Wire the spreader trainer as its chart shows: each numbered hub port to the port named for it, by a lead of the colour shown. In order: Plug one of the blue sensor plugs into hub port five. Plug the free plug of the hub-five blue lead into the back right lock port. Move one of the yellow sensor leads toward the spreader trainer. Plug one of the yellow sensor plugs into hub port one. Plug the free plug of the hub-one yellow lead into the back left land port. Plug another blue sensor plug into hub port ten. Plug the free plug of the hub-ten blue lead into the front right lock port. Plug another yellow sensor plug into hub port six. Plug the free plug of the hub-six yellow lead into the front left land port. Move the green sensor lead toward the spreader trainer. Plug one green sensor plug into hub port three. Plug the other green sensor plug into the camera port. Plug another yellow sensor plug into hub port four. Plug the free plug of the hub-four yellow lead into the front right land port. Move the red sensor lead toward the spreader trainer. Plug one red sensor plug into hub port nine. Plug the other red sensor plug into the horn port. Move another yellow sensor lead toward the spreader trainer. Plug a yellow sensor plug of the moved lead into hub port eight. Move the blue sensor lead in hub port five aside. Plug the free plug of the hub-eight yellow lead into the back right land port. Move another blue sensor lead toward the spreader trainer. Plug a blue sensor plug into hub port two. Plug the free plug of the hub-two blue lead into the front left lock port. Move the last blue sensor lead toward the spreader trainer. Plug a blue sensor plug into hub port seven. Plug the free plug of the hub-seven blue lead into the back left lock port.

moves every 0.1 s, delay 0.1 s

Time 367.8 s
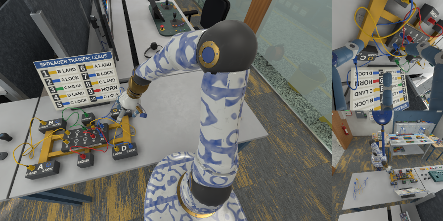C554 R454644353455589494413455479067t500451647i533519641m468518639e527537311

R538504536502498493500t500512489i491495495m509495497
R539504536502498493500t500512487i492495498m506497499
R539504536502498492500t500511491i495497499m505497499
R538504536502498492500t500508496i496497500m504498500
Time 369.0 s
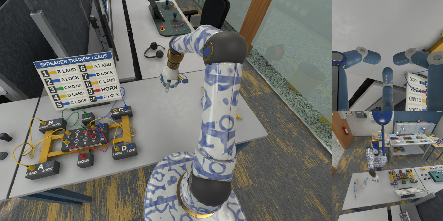C554 R506650400485599497406485468021t500479632i515509631m485509631e535552331

R536504535502498493500
R533504532502498493500
R525503524502499495500
R517502516502499496500
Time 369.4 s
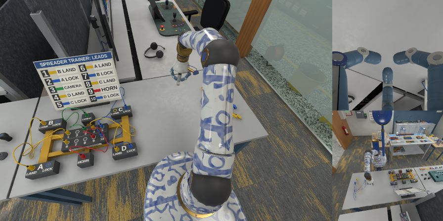C554 R522651414495600498406495465023t500480632i517509633m484509632e536562340

R512501512
R509501510501499498500
R506501507
hold
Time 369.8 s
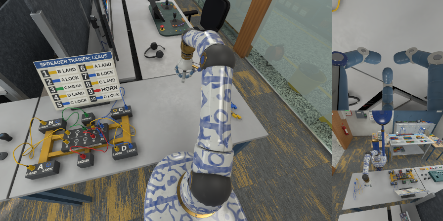C554 R528652420499600500407499464023t500480632i517510633m484510632e537566343

hold
hold
B500498500
B500489500
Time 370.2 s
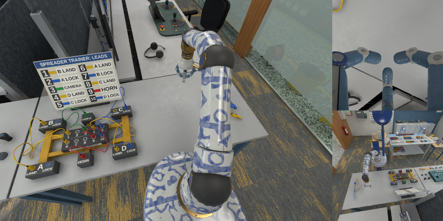C554 R529652421500600500407500464023t500480632i517510633m484510632e537567343

B500477500
B500466500
B501457499
B501452499
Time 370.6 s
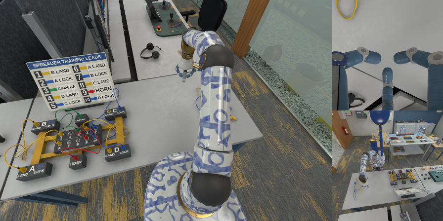C554 R529652421500600500407500464023t500480632i517510633m484510632e535567343

B500451500
B500454500
R500499499 B500462499
B500471499
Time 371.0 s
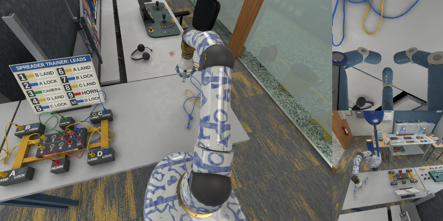C554 R528652421499600500407500464023t500480632i517510633m484510632e534567343

B500483500
hold
hold
hold
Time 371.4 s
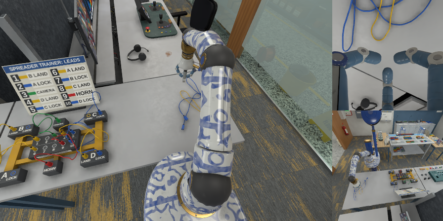C554 R529652421500600500407500464023t500480632i517510633m484510632e537567343

hold
hold
hold
hold
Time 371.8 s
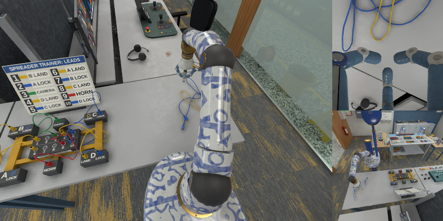C554 R529652421500600500407500464023t500480632i517510633m484510632e537567343

hold
R500512500
R500525500
R500537500
R499544500
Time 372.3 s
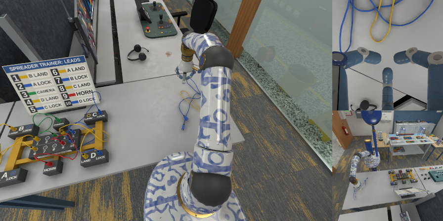C554 R529657421500600500407500464023t500480632i517510633m484510632e537569344

R499546500
R500543501
R500534500
R499523500
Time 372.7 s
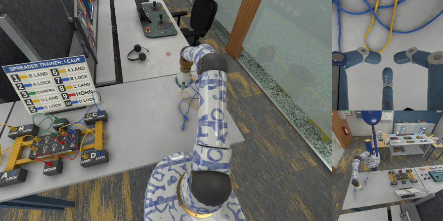C554 R528677421500600499407499464023t500480632i517510633m484510632e537578349

R499512500
hold
hold
hold
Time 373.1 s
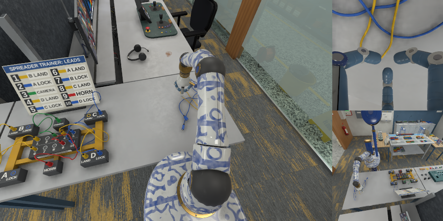C554 R528683421500600500407500464023t500480632i517510633m484510632e537581351

hold
hold
R501499500
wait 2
R500500500
hold
R500501500
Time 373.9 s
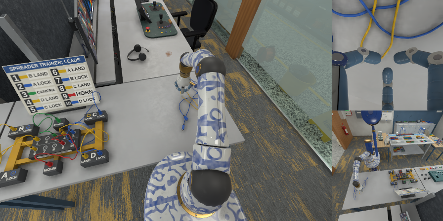C554 R528683421500600500407500464023t500480632i517510633m484510632e537581350

R498508500
R496515499500500499500
R496517499
R497516499
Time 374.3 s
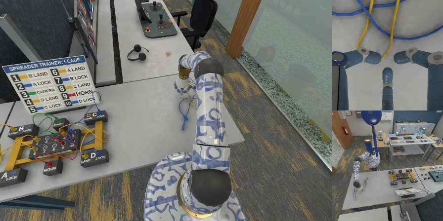C554 R527687421500600500407500463023t500480632i517510633m484510632e536583351

R498514499
R499512499
R500510500
R500509500
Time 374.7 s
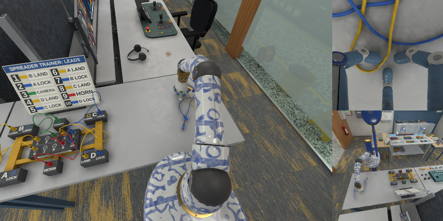C554 R527693421500600500407500464023t500480632i517510633m484510632e536587353

hold
R500502500
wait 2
Rt500505501i496498501m504498501
hold
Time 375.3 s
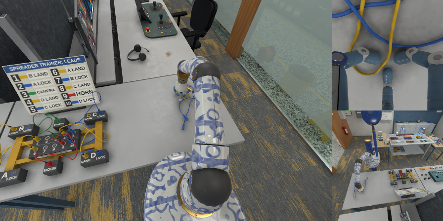C554 R527695421501600500407501464023t500480632i517510632m484509632e535588353

Ri496498500
Rt500504500i496498500m504497500
Rt500504500i496498500m504497500
Rt500504500i496498500m504497500
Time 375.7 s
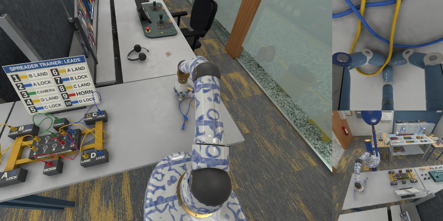C554 R527695421501600500407501464011t500487632i512507632m489507632e535588353

Rt500504500i496498500m504498500
Rt500504500i496498500m504498500
Rt500504500i496497500m504498500
Rt500501500i496497500m505497500
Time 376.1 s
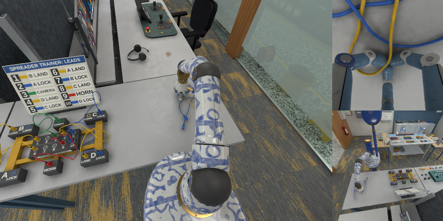C554 R527694421500600500407501464005t500490633i509505633m491505633e535588353

Rt500501499i499499499m502499499
Rt500505497i494497496m506497496
Rt500508495i490495493m510495493
Rt500509494i488493491m512493491
hold
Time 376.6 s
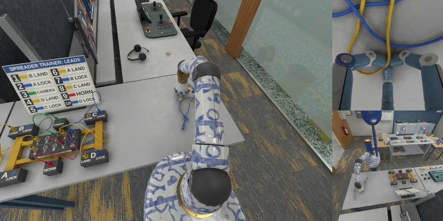C554 R527695421500600500407500464002t500491632i508505632m493504632e535588353

hold
R499499500
R499494500
R500490500
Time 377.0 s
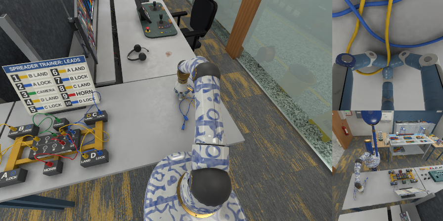C554 R527694421500600500407500464000t500492632i507505632m494504631e535588353

R500488499
R500486500
R500483500
R500480500m509495493
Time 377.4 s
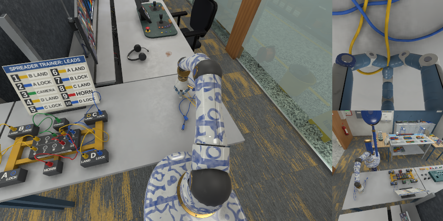C554 R527689421500600500407500464000t500492632i507505632m494504631e536585352

R500479500
R501484500
R501492500
hold
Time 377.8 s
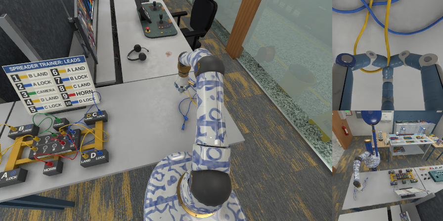C554 R527681421500600500407501464000t500492632i507505632m494504631e536580350

hold
R502488497501504502500t500508495m510494492
R506474495503507505500t500509495i488493491
R509462492505510508500t500509494
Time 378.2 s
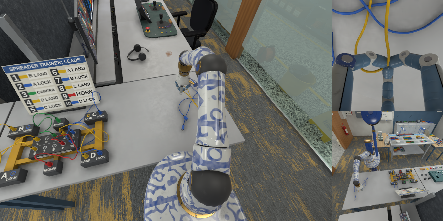C554 R527678420498600501406499467000t500492632i507505632m494504631e537578349

R510456490505512510500m510494491
R511451490505513511500
R511450490504513511500
R510450490504513512500
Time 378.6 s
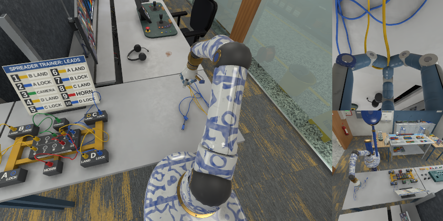C554 R531659416485598511402487484000t500492632i507505632m495504631e545562339

R509451491504513512500
R509450492503513513500
R508450493502512513500
R507450494502512513500
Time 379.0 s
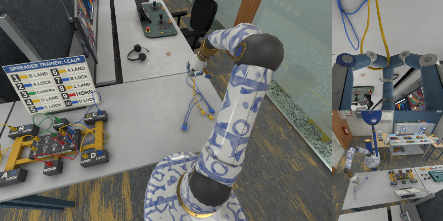C554 R535638413472593521404471502000t500492631i507505632m495504631e551550325

R506450495502512514500m510493492
R505449495501511515500
R505449495501511515500
R505450496501511514500
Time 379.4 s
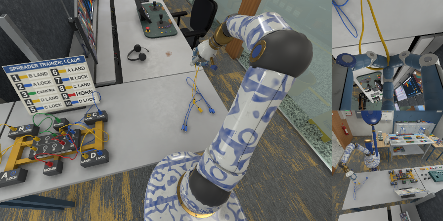C554 R537616410459586530414452517000t500492631i507505632m495504631e554543314

R504450497500511515500
R504450497500510515500
R504450497500509515500
R504452496499509515500
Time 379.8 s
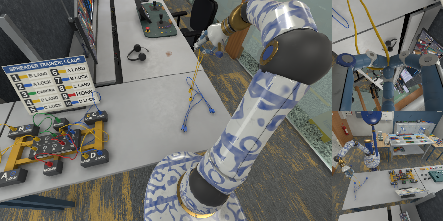C554 R538594409448576539429436530000t500492631i507505632m495504631e554538306

R504456497499508514500
R503466499500506512500
R502476499500504509500
R500488499
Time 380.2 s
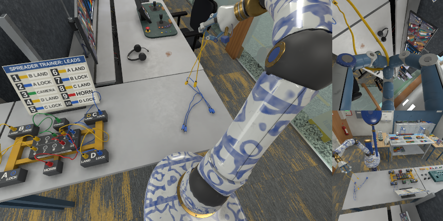C554 R539577408439566545446425537000t500492631i507505632m495504631e554537302

R500495500
hold
hold
hold
